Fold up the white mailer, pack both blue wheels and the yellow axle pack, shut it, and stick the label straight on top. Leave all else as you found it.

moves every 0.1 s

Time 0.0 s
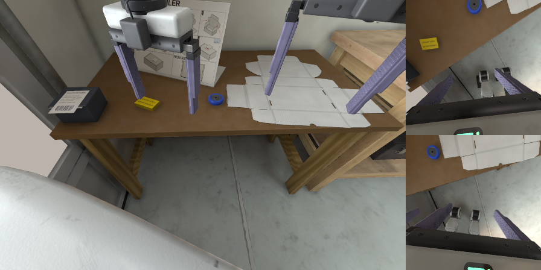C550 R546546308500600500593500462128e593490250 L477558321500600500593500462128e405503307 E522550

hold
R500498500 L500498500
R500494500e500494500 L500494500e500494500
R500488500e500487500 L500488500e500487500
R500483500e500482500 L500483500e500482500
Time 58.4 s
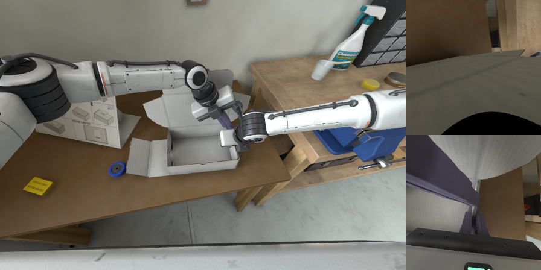C554 R527636338496591541599499512008e595542294 L526616342549587505586450510000e430540299 E499553

L505513503
L501509501
hold
hold
hold
R502502500502500497508 L498505501
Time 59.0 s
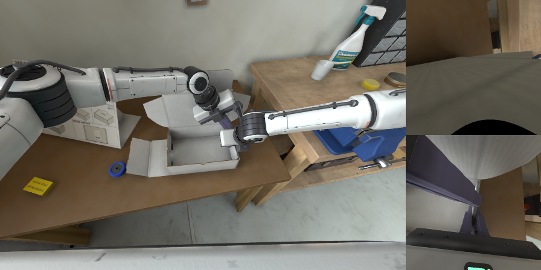C554 R527636338496591541599499512008e595542294 L527619342550586506586450511000e431542299 E499553

L497510501
L497511500
R501502501 L498513500
R501502502 L497516500
R501504501503500498508 L497520499
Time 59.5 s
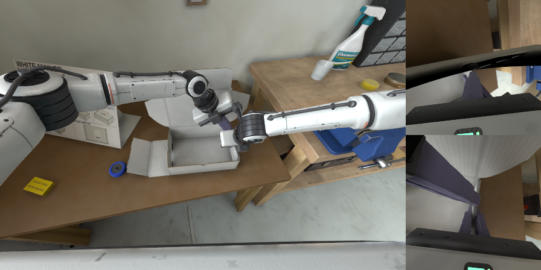C553 R527636338497591542599498512010e595542295 L527621343552585506585448510000e431545300 E499553

R500506501501500499500 L497524499
R500508500 L497528499
R500509500
R500511500 L497528499
L497528499
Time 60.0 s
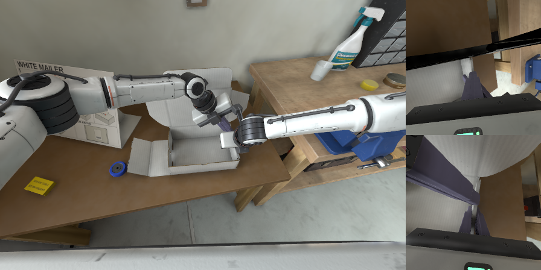C553 R528637339497590544599498512010e595544295 L527622344553584506584446510000e430546300 E499553

hold
hold
R500507500498500499490 L495517499
L491507498499500505540e499492501
L485493497500500504540e490483501
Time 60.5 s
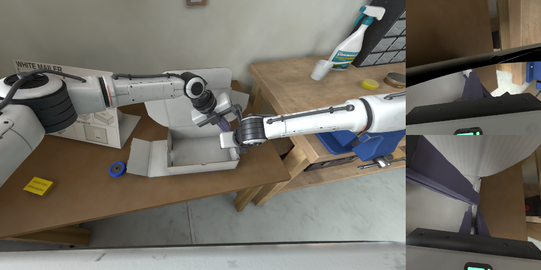C553 R526637338496590543599499512010e595543294 L525622343552585506585448510000e429545299 E499553

L478479496500499503540
L471474494500499501540
L462485491500500501540
R502506499 L457493490500501500540
L457494489500503500533e461494486
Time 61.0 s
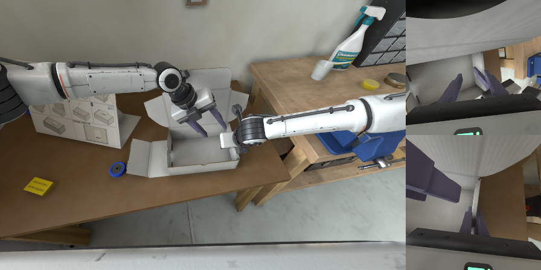C554 R527638338496590543599499512009e595543294 L508614338550586507586450510077e412538295 E499553

L464497490502509502500e471494488
L473500491504515504500
L479502491506521506500
L481502492507525507500
L481503492508526507500
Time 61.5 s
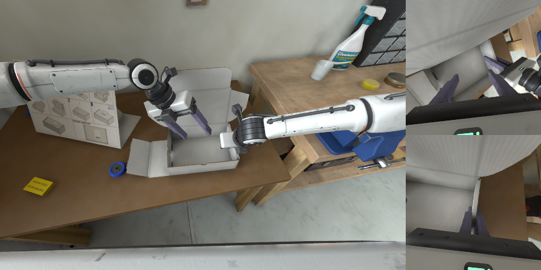C554 R527638338496590543599499512009e595543294 L493613333545589502588456484090e402536291 E499553

L481503492508526506500
L481503492508526506500e496495498
L481503493508526507500e498493499
L480502493508526507500e497494498
L480503493508526507500e496497498
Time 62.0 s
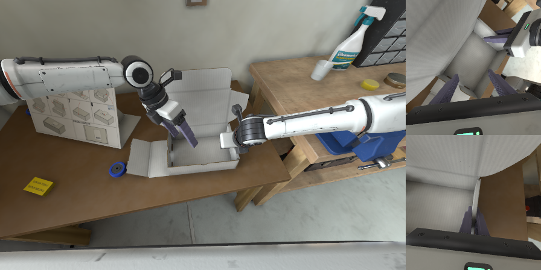C553 R527638339496590543599499512009e595544294 L482614328532595496570474433090e399534290 E499553

L480503494508526507500e495496497
L481502494508526507500e495495497
L481502494508525506500e494493496
L481503494507525506500
L482504496507523506500
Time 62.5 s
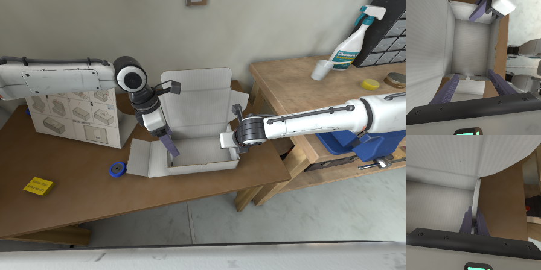C553 R527637339496590543599499512009e595543294 L471615325519598499531493405090e396531288 E499553

L485506499506519505500
L488513502504512503500
L493519504501506502500
L497521504500502501500
L500518502500500500496
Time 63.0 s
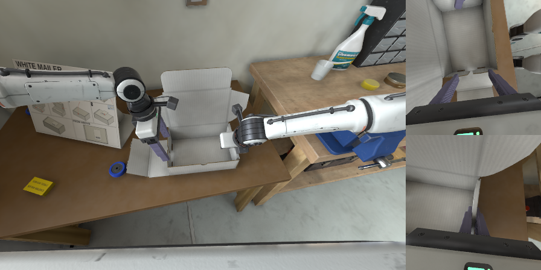C554 R527637338496590543599499512009e595543294 L466622325513599502511500401090e395534287 E499553

L500511501
L499508501500500500493
hold
L498507500500500501497
hold
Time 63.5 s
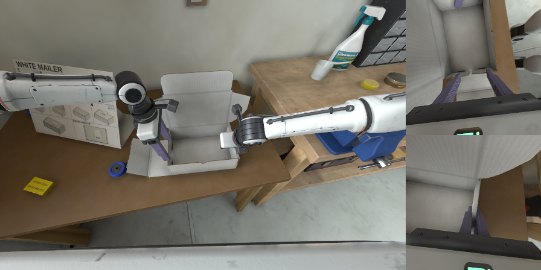C553 R527638339496590543599499512009e595544294 L466623326514599502511500401079e395535287 E499553

hold
hold
L498505500500500501460
L495498498500500501460
L491488498501499500460
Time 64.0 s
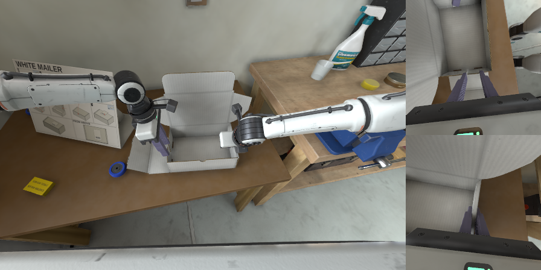C554 R527637339497590543599498511009e594544294 L465622325514599501511499401028e395534287 E499553

L490480496501496500461e488485491
R502506497499499498500 L490476496500493501500e490483492
L493483499499486501500
L496492502498480501500
L498498504498476502500
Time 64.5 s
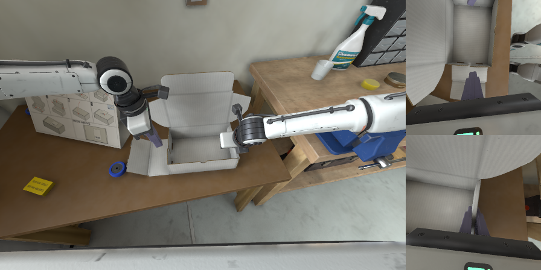C553 R527637339496590543599498512009e595543294 L461614324512599503535499406000e391529283 E499553

L499499506498474502500
L499500506498473502500
L498500506498473501500
L498500505498473501500e506496504
L497500505498474502500e506495504
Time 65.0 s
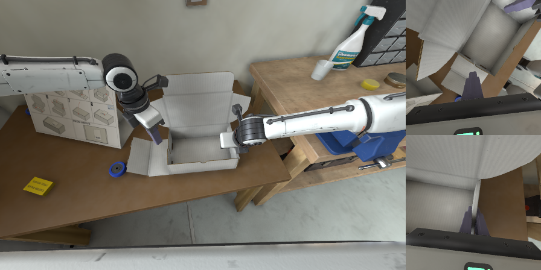C554 R527638338496590543599498512009e595544294 L460614327507600504576498436000e393528285 E499553

L490501504498475502500e500498500
L479504502498475501500e492500494
L466506499498475501500
L456507498498476501500
L449509497498475502500
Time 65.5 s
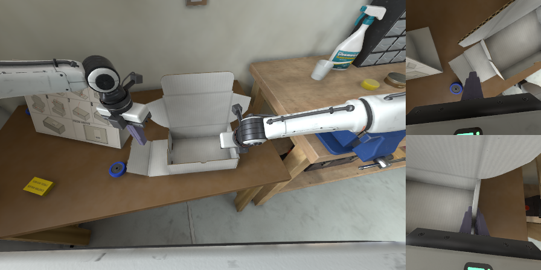C554 R527638338496590543599498512009e595543294 L443616327503600503597498478000e387528280 E499553

L448510496498475502500
L454511497498477501500e481503480
L462515498498481501500e487501485
L478523499499488501500e496507496
L492530501
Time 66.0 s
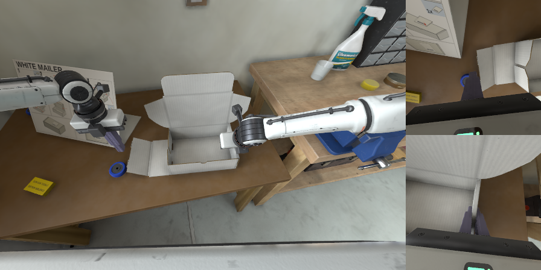C554 R527638338496590543599498512009e595544294 L424626325501600500599499511000e378532271 E499553

L500533501500499501500
L502533500
L502528501
L501523501
L501513501
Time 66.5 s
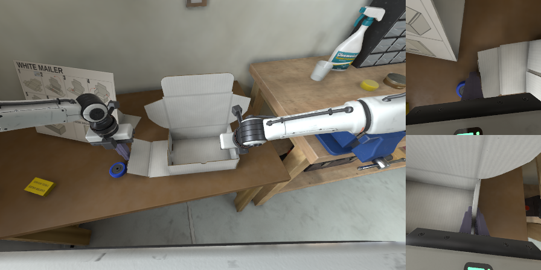C553 R527638338496590543599498512009e595544294 L424641325500600500599500512000e381539275 E499553

hold
L501500500
hold
L501500501500500499500
L506499502500500496500
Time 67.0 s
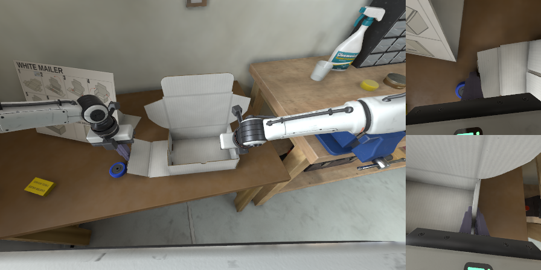C553 R527638339496590543599498512009e595544294 L425641326501600500599499512000e381540275 E499553

L511497503501500492500
L515493503501501487500
L520490502502501482500
L524491503502500480500
L526493503502500481500e492505489
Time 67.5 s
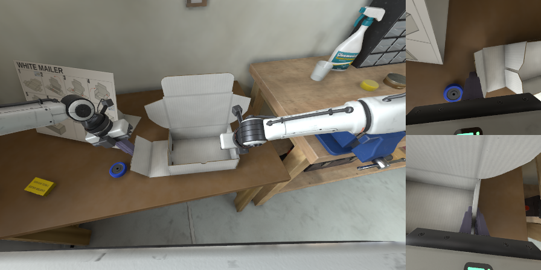C553 R527639339496590543599498512009e595544294 L434637327526597503596474511000e377542269 E499553

L527491504502500485500e497503496
L528486504501500491500
L529478504500500499500
R499506498 L530472503499500507500
L529472503498500513500
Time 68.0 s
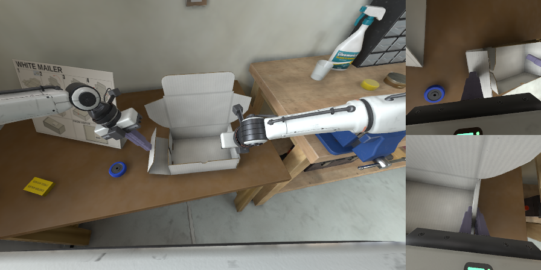C553 R527638339496590544599498512009e595544294 L449625329533594504594467511000e379538272 E499553

L530475503498500517500
L533481503498500518500e543475538
L535487502498500517500
L536494501499500514500
L535502499499500511500
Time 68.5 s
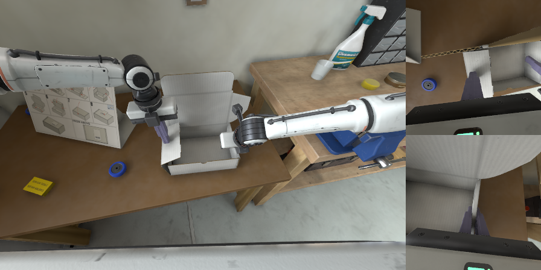C554 R527637338496590543599498513009e595543294 L468617330504600501599495511000e401528290 E499553

L525509499499500506500
L515513499
L505510500500500501500
L502504500
hold
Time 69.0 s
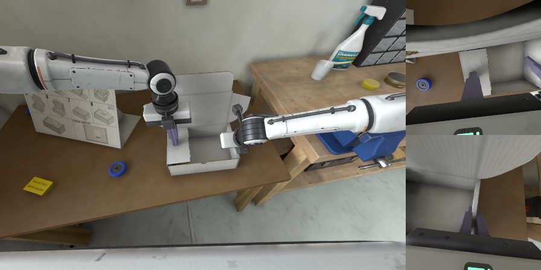C553 R527637338496590543599499513009e595543294 L473620329500600500599500511000e411529295 E499553

hold
hold
L495501498501499499536
L488501496502499499540
L483501496502499500540
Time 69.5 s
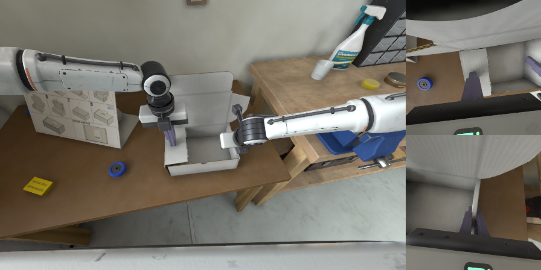C553 R527637338495590543599499513009e595543294 L470620328500600503599499512000e408528294 E499553

L483500497502499500540
L488502498501500501540
L495505500501500501540
L501508501502500501534
L505511502502500500509e506500503
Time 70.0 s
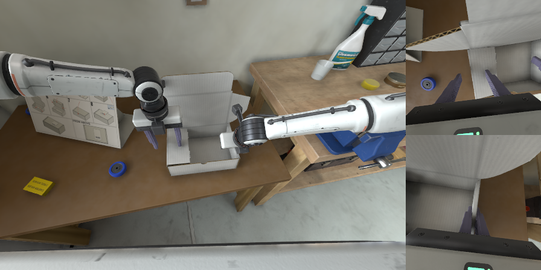C553 R527637338495590543599499513009e595543294 L467622328500600506599500513072e404528292 E499553

L510512503503500500500e510502505
L512511503504500501489
L511512502504500501500
L508512502
L504514502502500500500
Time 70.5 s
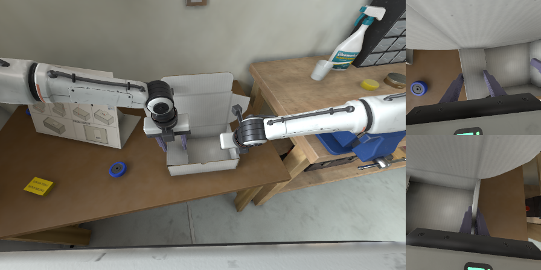C553 R527638338496590543599499513009e595544294 L472628329499599512599500513061e409531295 E499553

L501516502503500500490
L498517501
L498518500502500500490
L495516500502500500490
L495512500502501500477
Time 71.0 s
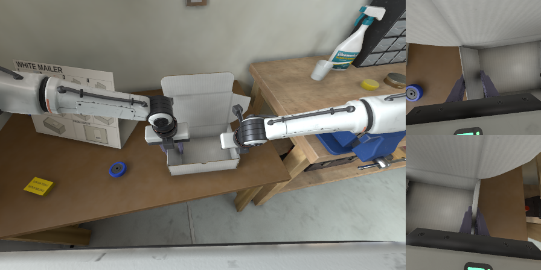C553 R527638339496590543599499512009e595544294 L471635329498599516599500513042e409535295 E499553

L491507500502500501500
L494505499502500501475
L493503500502500502500e499496500
L497501501502500503500
hold
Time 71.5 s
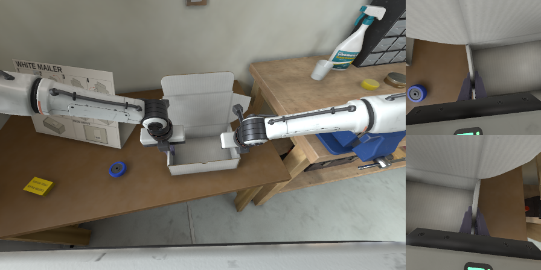C553 R527638339496590543599499513009e596543294 L467636328497598518599501512008e407534294 E499553

L498501502503500503500
L498501502506500503500
L498500503510500504500
L498500504513500504500
L498499505514500504500
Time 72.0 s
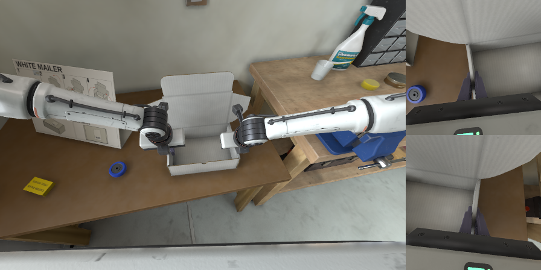C553 R527638339496590543599499513009e596543294 L467636329496596526599501513009e406534293 E499553

L498499505514501505500
L499500505513501505500
L499500504510500504500
hold
hold
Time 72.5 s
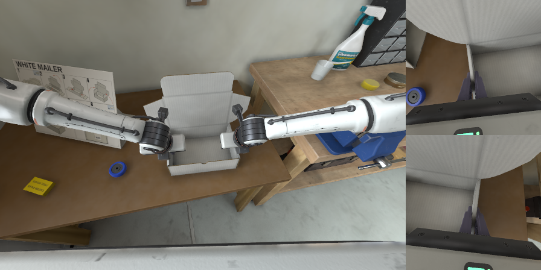C553 R527638339496590543599499513009e595543294 L466636330494592539599501513008e407535293 E499553

R500500500500500500500 L499500502503500503500
hold
hold
R499501500
R500500500500500500500
hold
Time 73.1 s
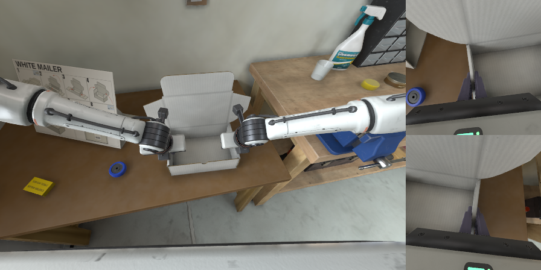C554 R527637339495590544599499513009e596543294 L466636330494591540599501513008e407535293 E499553

hold
hold
R500501500499500500521
hold
hold
R500500500
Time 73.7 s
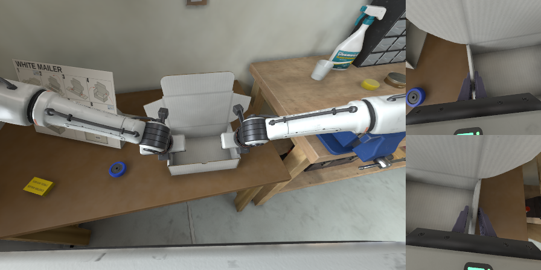C554 R527637338495590544599499513030e596544293 L467635330494591541599501512008e407535293 E499553

hold
R501497498499501498500
R502492494498501497500
R501479489499500498500
R502464485
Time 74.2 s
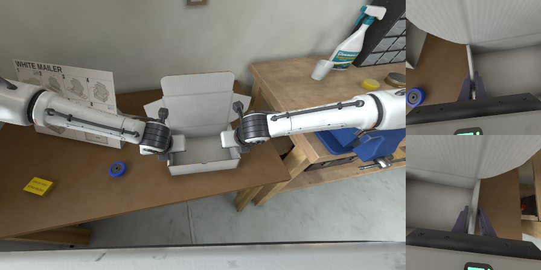C554 R528631335498591542599497512030e596541294 L467635330494591541599501512008e407535293 E499553

R501458484e510475496
R499461485499500501494
R488471490495499504500 L498502501
R473484494490498508500
R458493497486497513500
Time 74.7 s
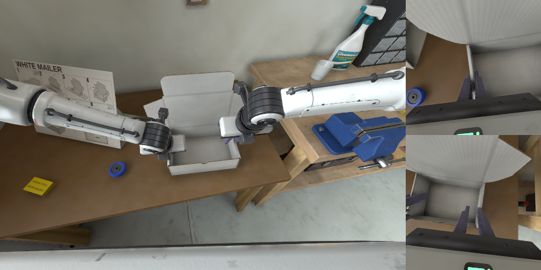C554 R520615329489594533599506514024e599531292 L467635330494591541599501512008e407535293 E499553

R447497498484497517500
R444497499483496518500e482511510
R443497499483496518476e477514511
R444498502486497516500e471518512
R446500507489498512500
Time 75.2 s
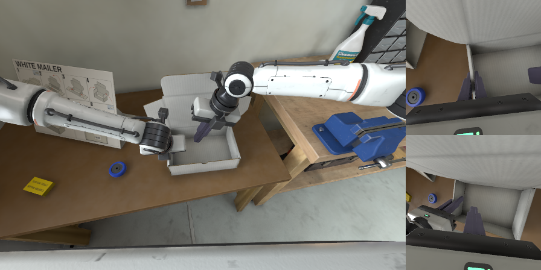C554 R490613329460591504591540513000e587538298 L467635330494591541599501512008e407535293 E499553

R448502511492498508500
R450502513494498506500
R458504511496499505500
R469507508498500504500
R482511505499500503500
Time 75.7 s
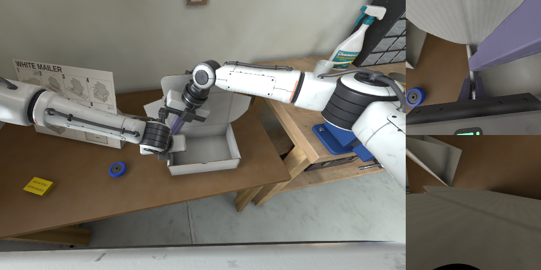C554 R467616334451587494586550511000e566547302 L467635330494591540599501512008e407535293 E499553

R492514503
R498511502
R500505501
hold
hold
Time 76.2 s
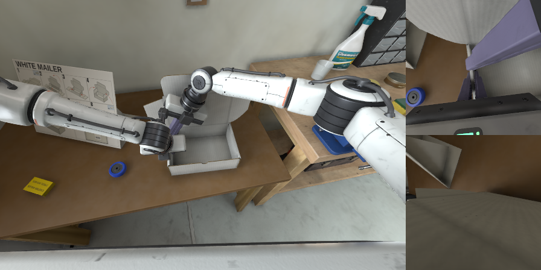C554 R466619335450586494586550511000e564550302 L467635330494591540599501512008e407535293 E499553

R500501500e500496501 L498501501502500503508
R501505500
R501508500 L498502501
R501511500
R501512500
